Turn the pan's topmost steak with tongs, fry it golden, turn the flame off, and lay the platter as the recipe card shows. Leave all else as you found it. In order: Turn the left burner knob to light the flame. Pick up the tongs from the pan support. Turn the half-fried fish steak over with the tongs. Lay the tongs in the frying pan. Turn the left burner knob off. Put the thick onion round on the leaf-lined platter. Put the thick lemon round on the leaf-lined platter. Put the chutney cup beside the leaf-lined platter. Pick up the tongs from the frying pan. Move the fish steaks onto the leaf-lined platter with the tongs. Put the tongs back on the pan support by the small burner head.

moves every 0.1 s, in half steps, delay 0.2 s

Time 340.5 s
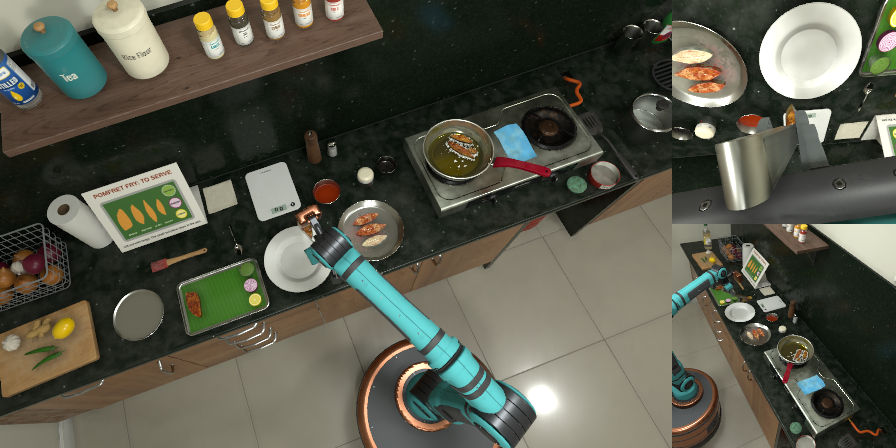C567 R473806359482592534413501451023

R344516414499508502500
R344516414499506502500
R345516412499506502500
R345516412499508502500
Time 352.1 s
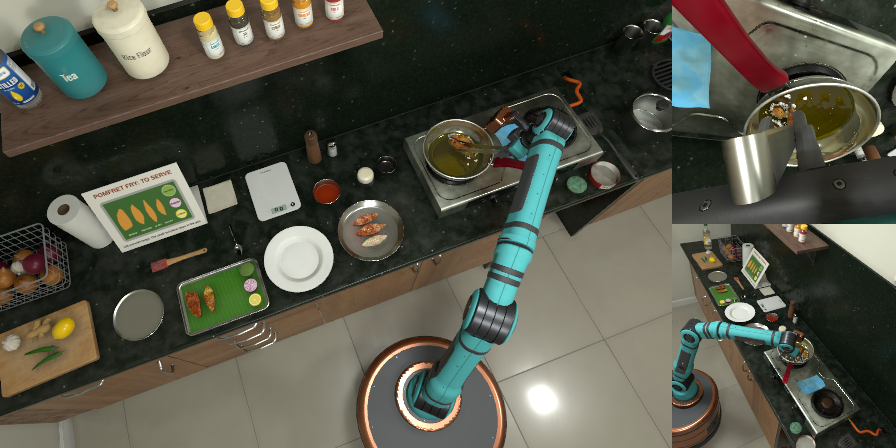C567 R622812443471593524437500423019

R432416455501504502500
R397436435501506502500
R369458419501510502500
R354474409501510502500
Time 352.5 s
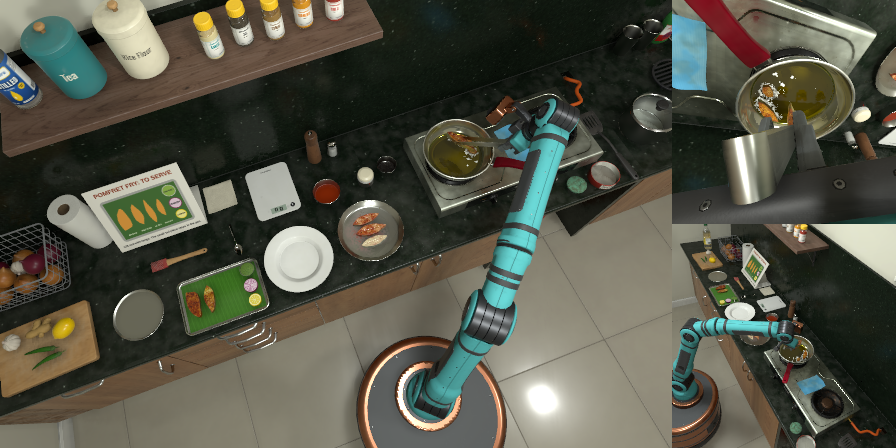C567 R616797439471593525435500424019

R348488407501510501500
R347496407501510501500
R347500408500510500500
R347504409500510500500
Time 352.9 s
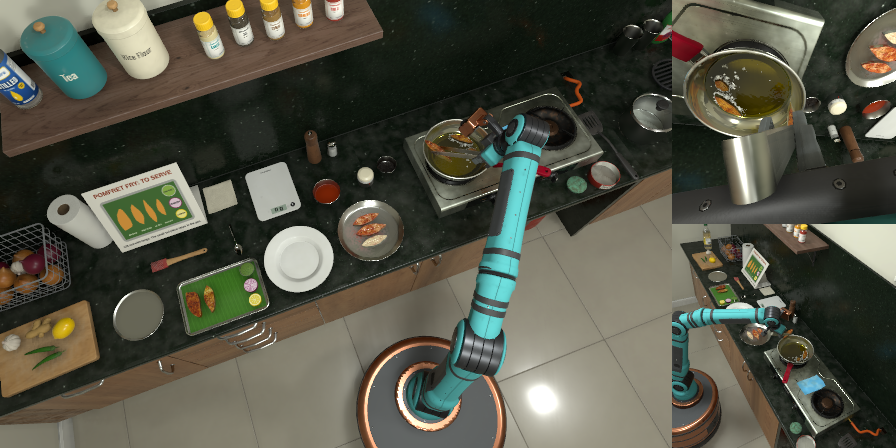C567 R592793424473592527431501428019

R348508408500510500500
R347512408501510501500
R347514409500510503500
R347516410500508503500
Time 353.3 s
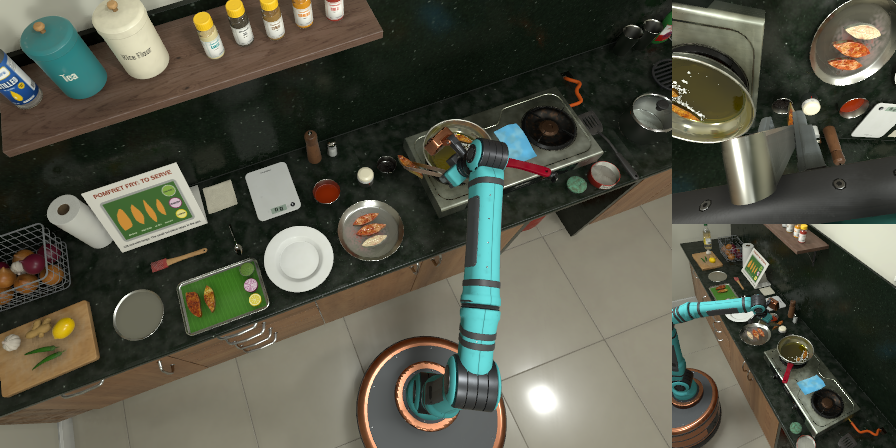C567 R567795410475593528427501432019

R347516411500508503500
R347516411502508501500
R347514409500510503500
R347514409500510503500
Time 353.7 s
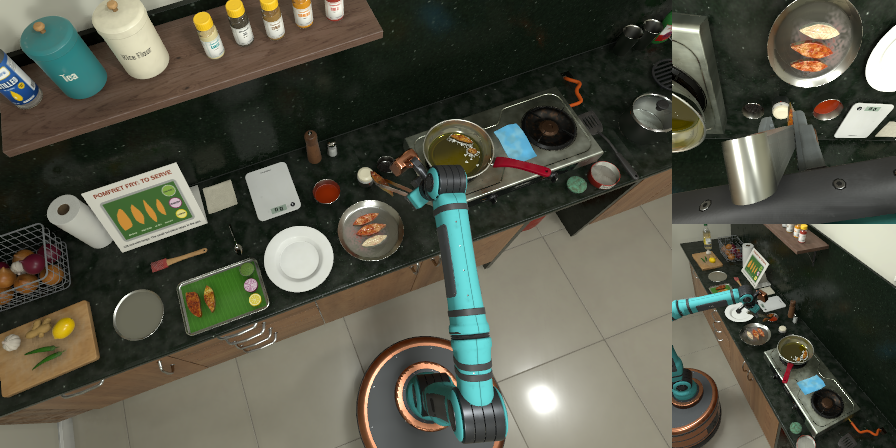C567 R542798395477593530423501436019

R347516410500510503500
R347516411500510503500
R348518410500510503500
R347516411500508503500
